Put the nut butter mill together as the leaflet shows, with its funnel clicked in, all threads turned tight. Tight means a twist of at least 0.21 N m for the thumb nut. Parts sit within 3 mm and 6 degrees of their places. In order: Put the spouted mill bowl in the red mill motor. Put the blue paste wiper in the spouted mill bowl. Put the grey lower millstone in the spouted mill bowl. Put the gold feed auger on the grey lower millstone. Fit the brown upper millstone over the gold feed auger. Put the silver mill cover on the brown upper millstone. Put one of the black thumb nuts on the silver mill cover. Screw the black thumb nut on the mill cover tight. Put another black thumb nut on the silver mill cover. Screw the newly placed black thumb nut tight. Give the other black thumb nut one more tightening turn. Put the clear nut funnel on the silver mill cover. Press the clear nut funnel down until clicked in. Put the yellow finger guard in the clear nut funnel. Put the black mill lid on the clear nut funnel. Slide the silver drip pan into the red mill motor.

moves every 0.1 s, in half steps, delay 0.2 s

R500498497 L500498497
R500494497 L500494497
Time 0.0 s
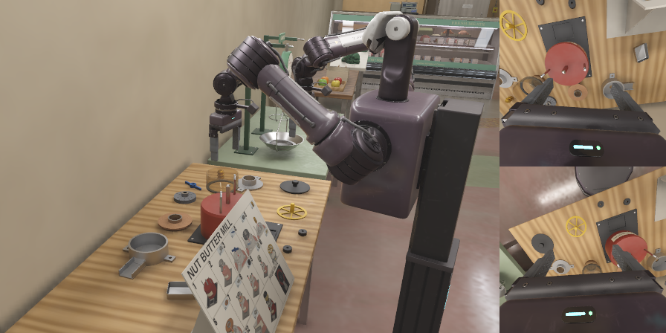C522 R546611615500600500451500413110e620528629 L485616569500600500451500413110e503536496

R502484496e494484499 L502484496e500486503
R503468497e496468501 L503470497e498470504
R503456497e494458499 L503456497e499460506
R502448496e495454497 L502448496e502458506
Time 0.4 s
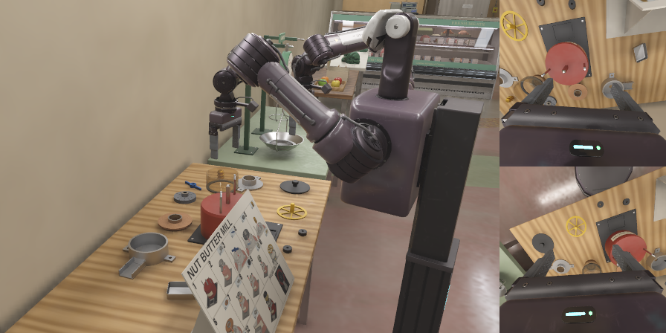C522 R546608615500600500451500413110e620527628 L485614569500600500451500413110e503534496

R500448497e495454497 L500448497e504458505
R500456497e493458498 L500456497e501460504
R500460497e493460501 L500462497e498464504
R500460497e494460499 L500460497e498462504
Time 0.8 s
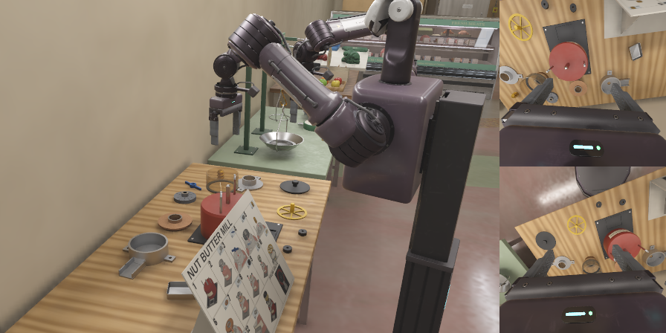C522 R546597615500600500451500413110e621517628 L485603569500600500451500413110e504525497

R502458499e494458499 L502458496e501462504
R503460497e494460499 L503460497e499462506
R502460496e493460501 L503462497e498464504
R502464496e491460502 L502464496e498464504
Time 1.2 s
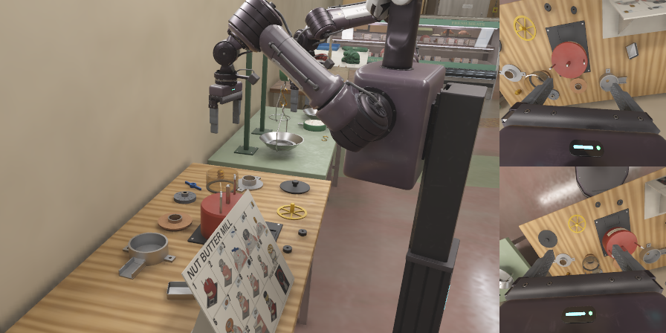C522 R546589615500600500451500413110e621508628 L485594569500600500451500413110e504516496

R500474497e491466505 L500474497e495470504
hold
hold
hold
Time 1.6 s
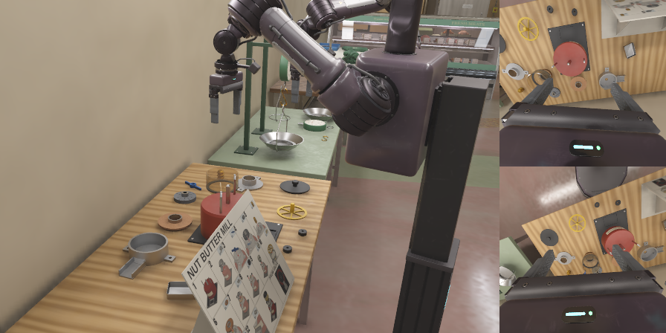C522 R546582615500600500451500413110e620500628 L485588569500600500451500413110e503508497

L502496496
hold
hold
B505498506
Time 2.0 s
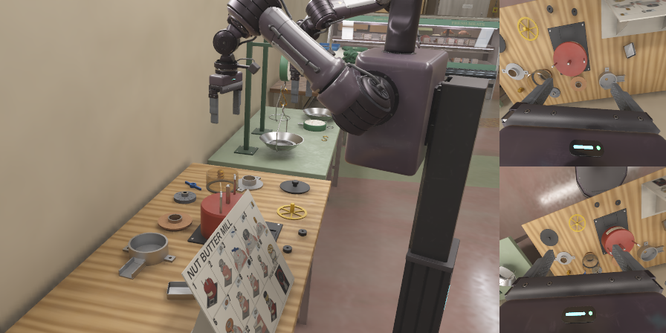C522 R546582615500600500451500413110e620500629 L485588570500600500451500413110e503507497

B513494518
B522489531
B530486541
B538484549
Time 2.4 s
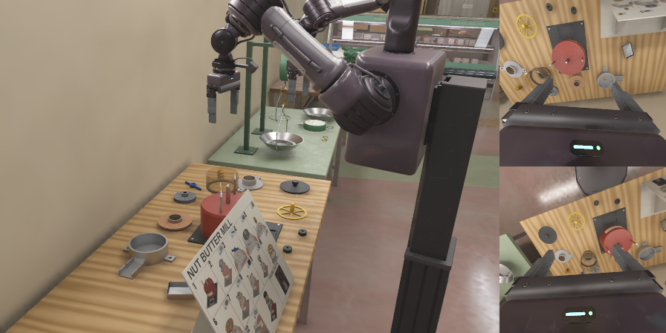C522 R541582615500600500454500411110e616499631 L482587568500600500454500411110e502507496

B543482556
B545481560
B545481561
B544481560
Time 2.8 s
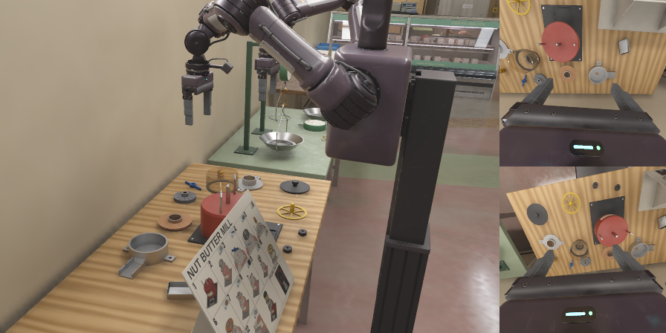C522 R518583620500600500466500406110e588499645 L465588565500600500466500406110e496508496

B541482556
B536484549
B530487540
B522490529
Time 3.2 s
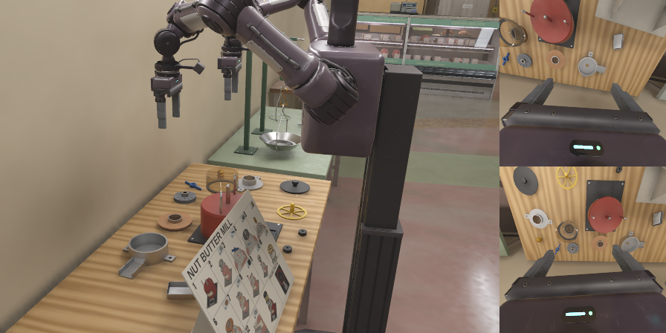C522 R484582618500600500486500401110e553499657 L444588554500600500486500401110e489507492

B513494517
hold
hold
hold
